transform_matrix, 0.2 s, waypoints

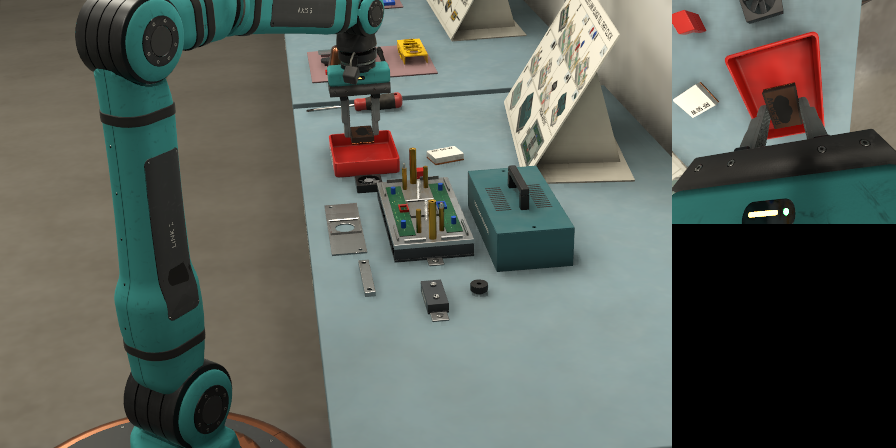R 534 271 64, 0 0 -100, -94 35 0, 41. Base. Camera -269 -1447 782, 36 83 -43, 91 -42 -5
matrix: -0.353 -0.935 0.003 0.534 -0.935 0.353 -0.002 0.271 0.001 -0.003 -1.000 0.064; gripper: 0.041
base: 0.000 0.000 0.000

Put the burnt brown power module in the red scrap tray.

matrix: -0.353 -0.935 0.003 0.535 -0.935 0.353 -0.002 0.270 0.001 -0.003 -1.000 0.041; gripper: 0.031
